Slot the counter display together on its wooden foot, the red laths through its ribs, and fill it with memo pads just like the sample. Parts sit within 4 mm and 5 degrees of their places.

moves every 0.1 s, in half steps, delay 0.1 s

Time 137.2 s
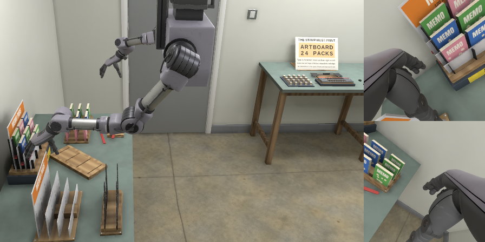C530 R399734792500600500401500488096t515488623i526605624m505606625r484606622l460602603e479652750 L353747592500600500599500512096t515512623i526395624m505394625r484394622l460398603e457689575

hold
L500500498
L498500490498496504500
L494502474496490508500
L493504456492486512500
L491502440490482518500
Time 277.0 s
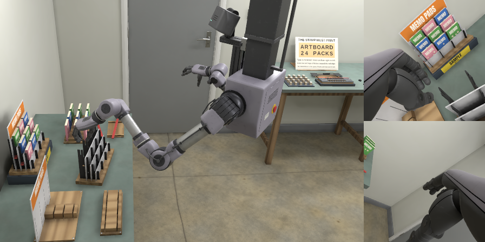C530 R525724772465581548418449525096t515488623i526605624m505606625r484606622l460602603e616752718 L396732601487599502599513495014t515468624i522438625m505439626r488438621l469438609e488736576

L448478384500494500500
L446482383499494502500
L444486387499494502500
L443488384499492502500
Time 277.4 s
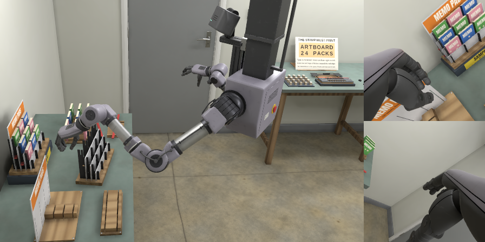C530 R525724772465580548418449525096t515488623i526605624m505606625r484606622l460602603e616752718 L385728576487599502599513499014t515468624i522438625m505439626r488438621l469438609e484725556

L442492388499494504500
L441504390497494503500
L442512399497492503500
L453518424494492504500
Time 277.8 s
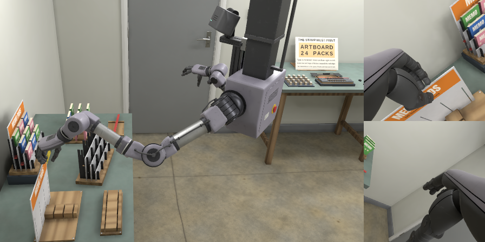C530 R526724772465580548418449525096t515488623i526605624m505606625r484606622l460602603e616752718 L372727551486599501599514504014t515468624i522438625m505439626r488438621l469438609e480714550

L470518453494494504500
L486514478
hold
hold
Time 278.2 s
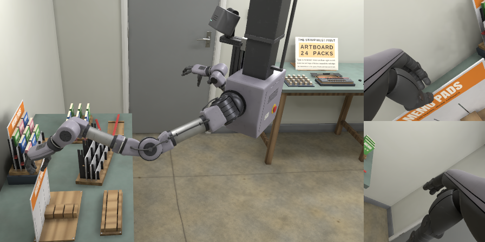C530 R526724772465580548418449525096t515488623i526605624m505606625r484606622l460602603e616752718 L366730542484599498598516507014t515468624i522438625m505439626r488438621l469438609e475709554

hold
hold
hold
L500516500
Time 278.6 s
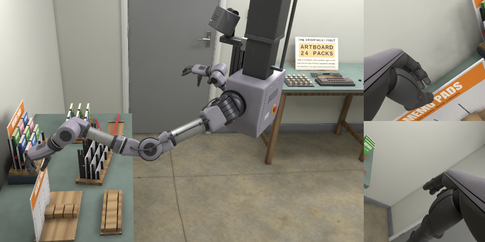C530 R526724772465581548418449525096t515488623i526605624m505606625r484606622l460602603e616752718 L366730542484599498598516507014t515468624i522438625m505439626r488438621l469438609e476709554

L500534500
L502548501
L503550499500498500500
L501540498
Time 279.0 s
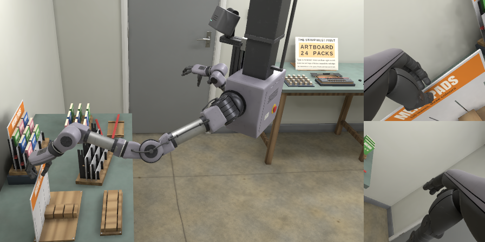C530 R525724772465581548418449525096t515488623i526605624m505606625r484606622l460602603e616752718 L367737542484599498598516508014t515468624i522438625m505439626r488438621l469438609e477711554

L500522500
L500510500
hold
L500500500
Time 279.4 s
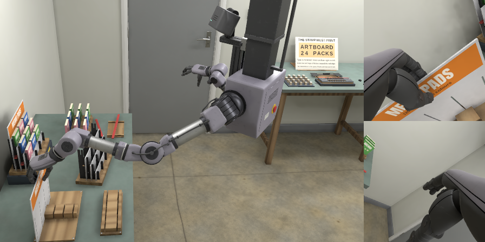C530 R525724772465580548418449525096t515488623i526605624m505606625r484606622l460602603e616752718 L367742542484599498598516508014t515468624i522438625m505439626r488438621l469438609e478713554

Lt500498500i500502500m500503500r500501500
Lt500495500i500505500m500506500r500504500l501503500
Lt500495500
Lt500495500i500505500m500506500r500504500l501503500
Lt500495500i500505500m500506500r500504500l501503500
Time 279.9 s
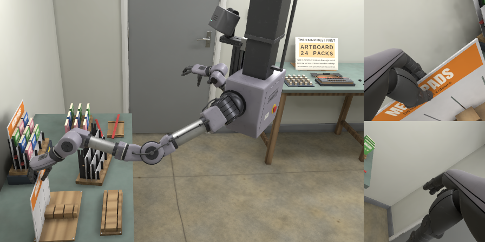C530 R526724772465581548418449525096t515488623i526605624m505606625r484606622l460602603e616752718 L367742542484599497598516508005t515463625i521442625m505444626r488442621l469440609e478713554

Lt500495500i500505500r500504500l501503500
Lt500499500i500502500m500502499r500505500l501504500
Lt501492497i500503499m500503498r501507500l501506500
Lt502486494i500506497m500505497l501507500
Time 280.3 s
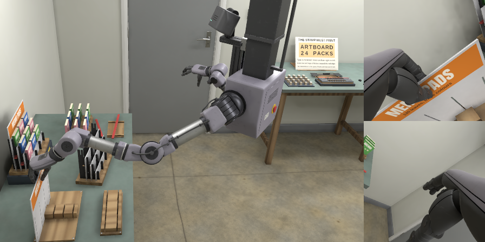C530 R525724772465580548418449525096t515488623i526605624m505606625r484606622l460602603e616752718 L367742542484599497598516508000t515462625i521446626m505447626r489447622l470444609e478713554

Lt502482492i499508496r500503499
Lm500505497r500504498l500501500
Lt502482493m500506497l500502499
L500494500
L500484500
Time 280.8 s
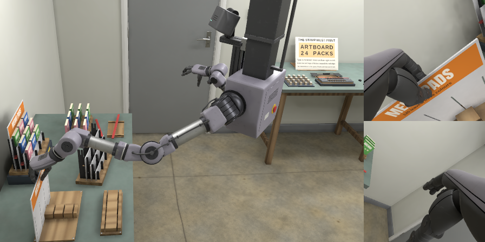C530 R525724772465581548418449525096t515488623i526605624m505606625r484606622l460602603e616752718 L367742542484599497598516508000t515460624i521447625m505447626r489448622l471447609e478713554

L500466500l500501500
L500446500
L501440498
L499448497
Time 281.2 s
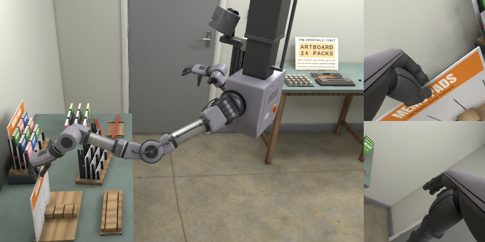C530 R526724772465581548418449525096t515488623i526605624m505606625r484606622l460602603e616752718 L367736542484599498598516508000t515459624i521446625m505447626r489447623l471447610e477712554

L500462500t502484494r500506497l500502499
L502484501r500501499
L500506500i499508497
Ll500499500
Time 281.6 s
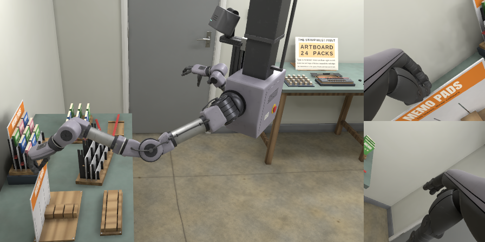C530 R525724772465580548418449525096t515488623i526605624m505606625r484606622l460602603e616752718 L367730542484599497598516508000t514455622i521447625m505449625r489452620l471449609e476710553

hold
L500500500
Lr500499500l500499500
Lt502494498i500504499m500501499r500496501l499497501
Lt501505500i500497500m500494500r499491501l499493501
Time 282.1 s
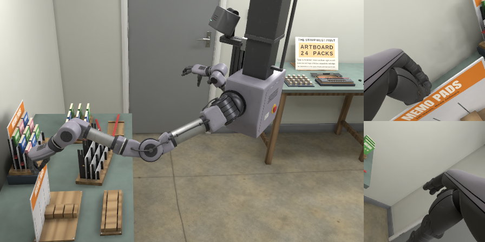C530 R526724772465581548418449525096t515488623i526605624m505606625r484606622l460602603e616752718 L367731542484599497598516508000t515455622i521447625m505449625r489451620l471448609e476710553

Lt500513501i501492500m500490500r499490501l499494500
Li501492500r499491501l499495500
Lt500509502l499495500
Lt500503501r500498500l499496500
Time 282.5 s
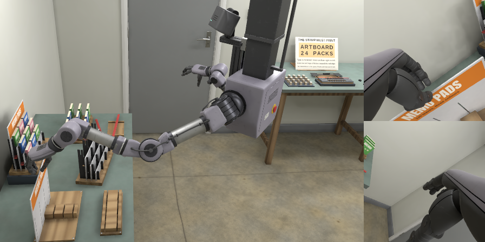C530 R526724772465581548418449525096t515488623i526605624m505606625r484606622l460602603e616752718 L367731542484599497598516508012t515466623i522439625m505440625r488439622l469441609e476710553

hold
hold
L500514500i500501500
L500530500
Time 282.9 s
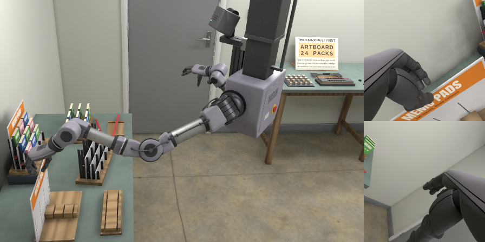C530 R525724772465580548418449525096t515488623i526605624m505606625r484606622l460602603e616752718 L367731542484599497598516508015t515468624i522438625m505439625r488439622l469438609e476710553

L501544498
L501548498499502502500
L500536500
L500522500
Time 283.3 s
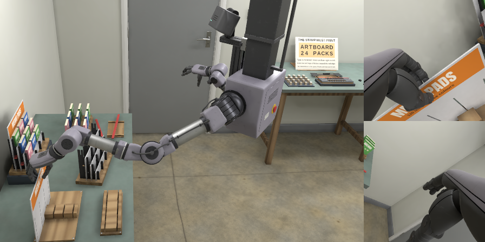C530 R525724772465581548418449525096t515488623i526605624m505606625r484606622l460602603e616752718 L367740542483599497598517507014t515468624i522439625m505439625r488439622l469438609e478713553

L497508501
hold
L500500500
Lt500498500i500501500m500501500r500502500l500501500
Lt500495500i500504500m500505500r500505500l501504500
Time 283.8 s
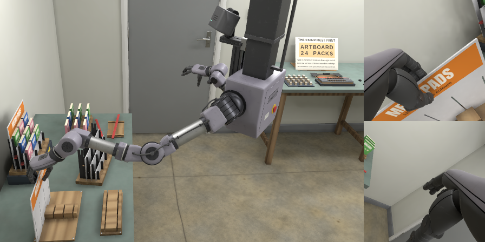C530 R526724772465580548418449525096t515488623i526605624m505606625r484606622l460602603e616752718 L367742542483599497598517507014t515468624i522439625m505439625r488439622l469438609e478714553

hold
Lt500495500i500504500m500505500r500505500l501504500
Lt500496500i500504500m500505500r500505500l501505500
Lt500496500i500504500m500505500r500505500
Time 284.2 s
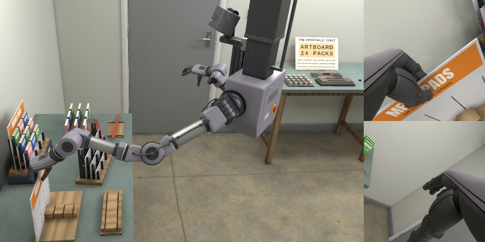C530 R526724772465581548418449525096t515488623i526605624m505606625r484606622l460602603e616752718 L367742542483599497598517507004t515462624i521443625m505444625r488444622l470442609e478714553

Lt500495500i500505500m500505500r500504500l501505500
Lt500497499i500501499m500501499r500501500l501504500
Lt501490496i500503498m500502498r500502499l501504500
Lt502484493i500506497m500503497r500503499l500501500
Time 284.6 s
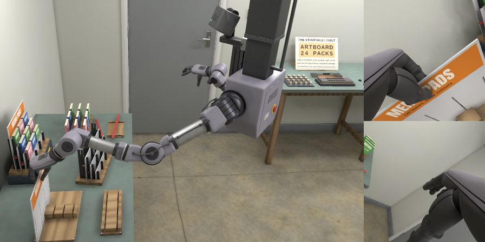C530 R525724772465580548418449525096t515488623i526605624m505606625r484606622l460602603e616752718 L367742542483599497598517507000t515462625i521446625m505447626r489447622l471447610e478714553

Lt502482493i499508497m500505498l500502499
Lm500505498r500503498l500503499
L500494500t502484494r500504498l500503499
L502484501
L502466501r500503499
L500446500
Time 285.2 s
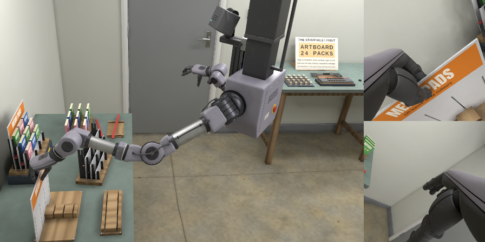C530 R526724772465581548418449525096t515488623i526605624m505606625r484606622l460602603e616752718 L367741542484599497598516507000t515459624i521446625m505446626r489447622l471447610e478714553

L501440498
L501450498
L501464498
L500492500l500499500
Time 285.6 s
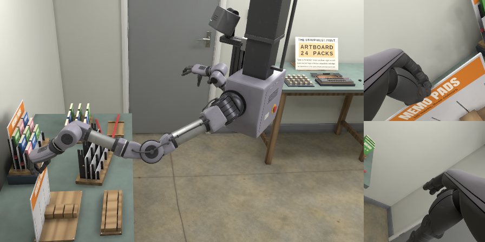C530 R526724772465580548418449525096t515488623i526605624m505606625r484606622l460602603e616752718 L367731542483599497598517507000t515455623i521447625m505448625r489449621l471449609e477711552

Li499508497
hold
Li499507497
Lt502494497i500504498m500501499r500498500l499497500
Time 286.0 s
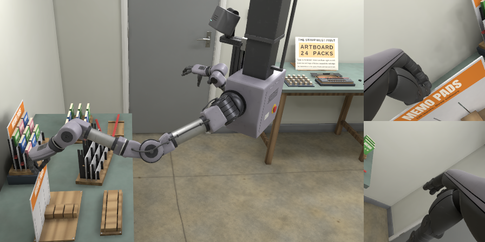C530 R526724772465581548418449525096t515488623i526605624m505606625r484606622l460602603e616752718 L367730542483599497598517507000t514455622i521447625m505448625r489450621l471448609e477710552

Lt501505501i500497500m500495500r499492501l499494500
Lt501512502i501493501m500491501r499491500l499493500
Lt500512502i501493501m500492501r499491501l499493500
Ll499494500
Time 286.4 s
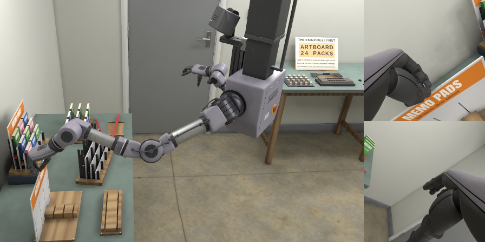C530 R526724772465581548418449525096t515488623i526605624m505606625r484606622l460602603e616752718 L367730542483599497598517507001t515459623i521444625m505444625r488444621l470443609e477710552

hold
Lr500499500
hold
hold
L500514500
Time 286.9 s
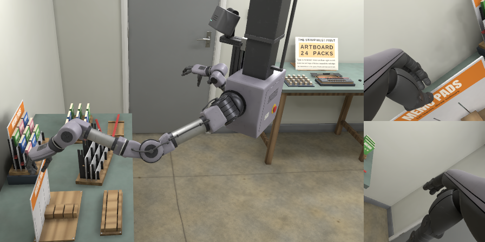C530 R525724772465581548418449525096t515488623i526605624m505606625r484606622l460602603e616752718 L367730542483599497598517507014t515468624i522439626m505439626r488438622l469437609e477710552

L498532499
L497546501503498499500
L497548501
L500538500
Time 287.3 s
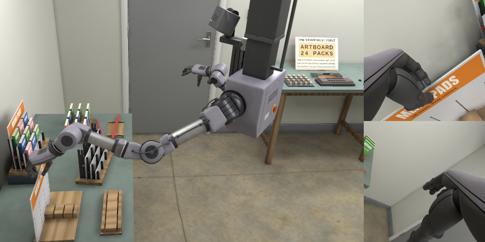C530 R526724772465581548418449525096t515488623i526605624m505606625r484606622l460602603e616752718 L367736542484599498598517508014t515468624i522439626m505439626r488438622l469437609e477712553

L500524500
L500510500
hold
hold
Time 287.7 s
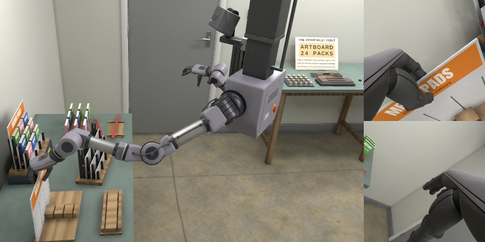C530 R526724772465581548418449525096t515488623i526605624m505606625r484606622l460602603e616752718 L367742542484599498598516508014t515468624i522439626m505439626r488438622l469437609e478714553

Lt500498500i500503500m500503500r500502500
Lt500495500i499506500m500506500r500505500l501503500
Lt500495500i499506500r500505500
Lt500495500i499507499m500506499r501506500l501503500
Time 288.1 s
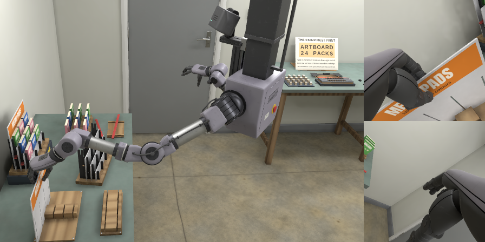C530 R525724772465581548418449525096t515488623i526605624m505606625r484606622l460602603e616752718 L367742542484599498598517508007t515465624i521443626m505443626r488441622l469439609e478714553

Lt500495500i499506499m500506499r501506500l501503500
Lt500495500i500501500r500505500l501503500
Lt500499499i500502499m500501499r500505500l501504500
Lt501492497i500505498m500502498r500502499l501506500
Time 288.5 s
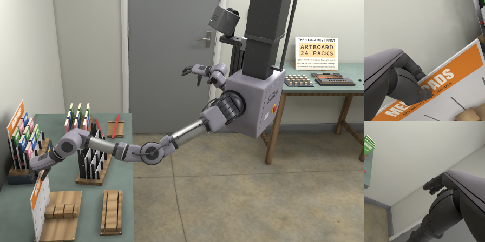C530 R525724772465580548418449525096t515488623i526605624m505606625r484606622l460602603e616752718 L367742542483599498598517508000t515461625i521446626m505447626r489447623l470443609e478714553

Lt502486495i499509497m500504498r500504498l502508500
Lt502483493i499510496m500505497r500505498
Lr500504498l500501500
L502500501t502483493i499510496m500505498l500503499
L502494501l500503499
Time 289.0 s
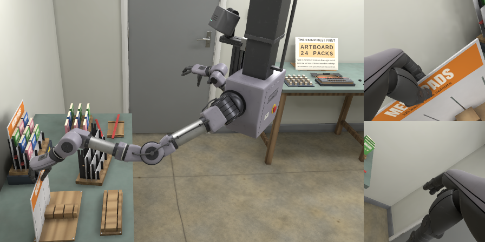C530 R525724772465580548418449525096t515488623i526605624m505606625r484606622l460602603e616752718 L367742542484599498598516508000t515460624i521447625m505447625r489448622l471447610e478714553

L502484501l500503499
L500466500l500503499
L500446500
L501442498
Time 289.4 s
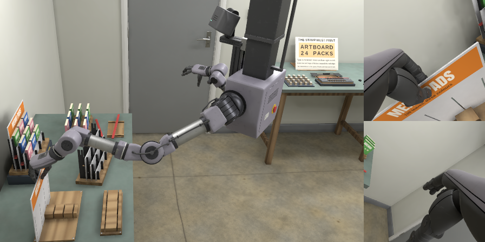C530 R526724772465581548418449525096t515488623i526605624m505606625r484606622l460602603e616752718 L367739542484599499598516508000t515459624i521446626m505446626r489447622l471447610e477713554

L501448498
L501466498t503485495m500506497
Lt502489496i499508497m500504498r500501500l500499500
L500500500t502489495i499509496
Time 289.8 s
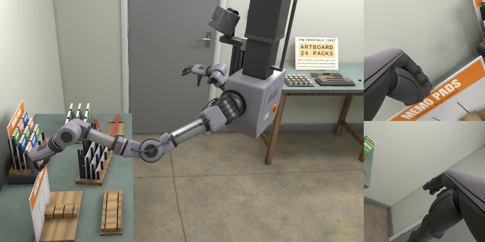C530 R525724772465580548418449525096t515488623i526605624m505606625r484606622l460602603e616752718 L367731542484599498598517508000t514455622i521448625m505449625r489451620l471450609e477710553

Lt502488495m500504498
Li499510496r500501500
hold
hold
Lt503491497i499508497m500503499r500499500l500499500
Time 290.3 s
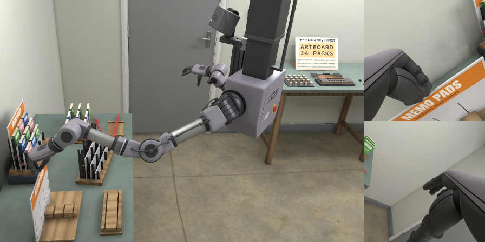C530 R526724772465581548418449525096t515488623i526605624m505606625r484606622l460602603e616752718 L367731542484599498598516508000t514455622i521448625m505449625r489451621l471449609e476710553

Lt502500499i500501499m500497499r499494500l499495500
Lt501510501i501492500m500492500r499491500l498492500
Lt500513502i501489501m500491501r499491500l499494500
Lt500511502i501492501m500493501r499492501l499493500
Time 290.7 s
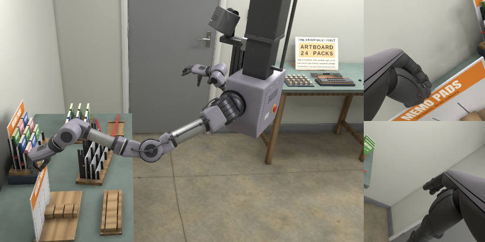C530 R525724772465581548418449525096t515488623i526605624m505606625r484606622l460602603e616752718 L367731542484599498598517508002t515460623i521444625m505443625r488444621l470443609e476710553

Li500497500
hold
hold
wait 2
L500514500
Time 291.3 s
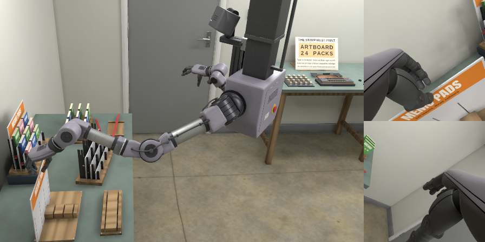C530 R525724772465580548418449525096t515488623i526605624m505606625r484606622l460602603e616752718 L367731542484599498598517508015t515468624i522438626m505438625r488438622l469437609e476710553

L500530500
L500544500
L500546500500502500500
L500536500
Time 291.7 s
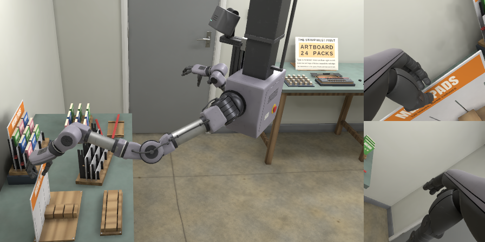C530 R526724772465581548418449525096t515488623i526605624m505606625r484606622l460602603e616752718 L367736542484599498598516508015t515468624i522438626m505438625r488438622l469437609e477712553

L500522500
L498508499
L500502500
L500500500
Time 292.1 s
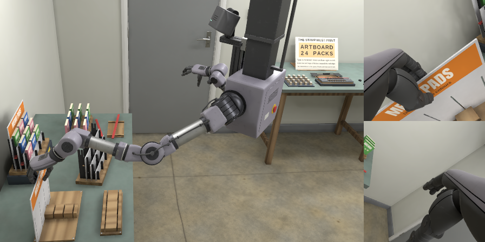C530 R526724772465581548418449525096t515488623i526605624m505606625r484606622l460602603e616752718 L367742542484599498598516507015t515468624i522438626m505438625r488438622l469437609e478713553

Lt500498500i500502500m500502500r500502500
Lt500495500i499506500m500505500r500506500l501504500
Lm500505500
Lt500495500i499506500m500506500r501506500
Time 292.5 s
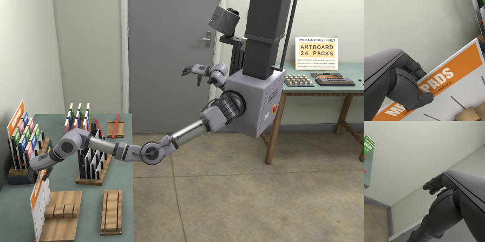C530 R525724772465581548418449525096t515488623i526605624m505606625r484606622l460602603e616752718 L367742542484599498598516508011t515466624i522440626m505440626r488440622l469438609e478714553

Lt500496500i499506500m500506500r501506500l501504500
Lt500496500i500503500m500506500
Lt500496500i500501499m500501499l501504500
Lt501495498i500505498m500502498l501505500
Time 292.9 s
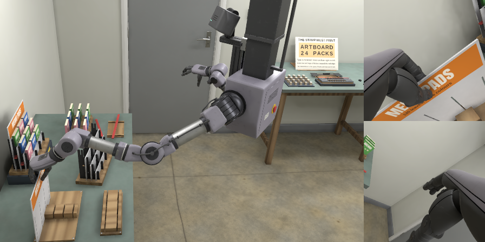C530 R525724772465580548418449525096t515488623i526605624m505606625r484606622l460602603e616752718 L367742542483599498598517507001t515462625i521446626m505447626r489447622l470443609e478713553

Lt502488496i499509497m500504498r500503498l502507500
Lt502482492i499513495m500507497r500505498
Lt502481492i499513495l500502499
Lt502480492r500503499l500503499
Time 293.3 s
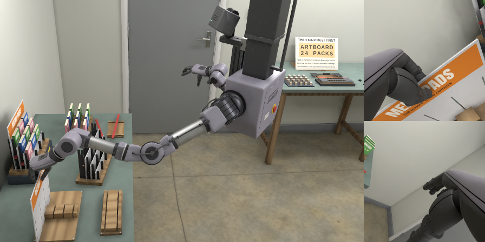C530 R525724772465580548418449525096t515488623i526605624m505606625r484606622l460602603e616752718 L367742542484599498598516507000t515460624i521448626m505448625r489448622l471448610e478713553

L496496499499498497500r500504498
L492490499499498496500t503481492l500502500
L492468499l500502499
L494448498501500498500
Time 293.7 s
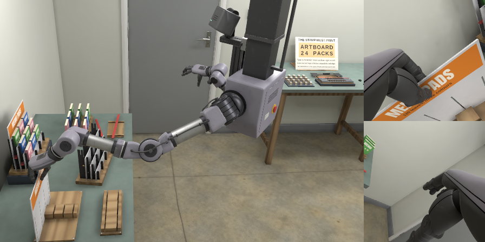C530 R526724772465580548418449525096t515488623i526605624m505606625r484606622l460602603e616752718 L366741542486599498599514507000t515461624i521448626m505448625r489448622l471448610e476711556

L499448497
L500458500
L500476500r500502499
hold
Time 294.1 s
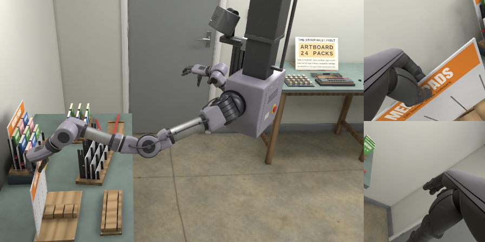C530 R525724772465580548418449525096t515488623i526605624m505606625r484606622l460602603e616752718 L366731542486599498599514507000t515460624i521447626m505448625r489449621l471449609e474707557

hold
hold
L500490517
L504476537500502500500
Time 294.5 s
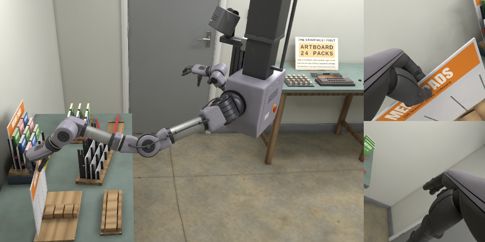C530 R526724772465581548418449525096t515488623i526605624m505606625r484606622l460602603e616752718 L366730542487599498599513508000t515460624i521447626m505448625r489449621l471449609e473706557

L506458566500504500500
L510446586502506501500
L513440596503506499500
L517436602501506498500
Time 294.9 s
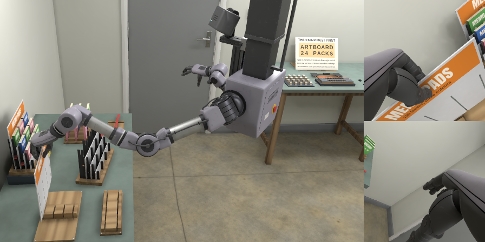C530 R526724772466580548418449525096t515488623i526605624m505606625r484606622l460602603e616752718 L367721557486599499599514504000t515460624i521447626m505448625r489449621l471449609e473708561

L521434603501508498500
L523436604503508499500
L527438603501508498500
L530442602501506498500
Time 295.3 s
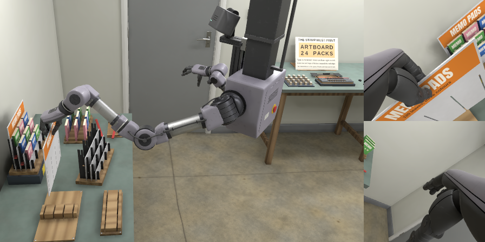C530 R526724772466580548418449525096t515488623i526605624m505606625r484606622l460602603e616752718 L372707579487599501599513500000t515460624i521447626m505448625r489449621l471449609e470708573

L532446602500506500500
L535448606500508500500
L539454607501508498500
L542460608501508498500
